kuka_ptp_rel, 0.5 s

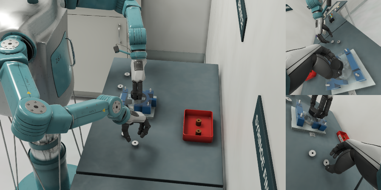R joints 91 65 -110 119 59 -36 28, 443 -220 49, 0 0 -100, 77 64 0, 35, tips 15 22 124, 24 72 125, 6 72 125. L joints 81 31 -90 107 75 -50 1, 421 1 74, 0 0 -100, -24 97 0, 36, tips 16 -20 125, 24 -72 126, 7 -71 125. Torso joints 344. Base. Camera 600 -1296 1062, -9 79 -61, 99 12 0

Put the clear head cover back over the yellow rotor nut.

R: GRIP(35.1)
L: PTP_REL {A1 -0.15, A2 -0.28, A3 -0.05, A4 -0.64, A5 0.60, A6 0.00, A7 -1.19}
L: GRIP(21.5)
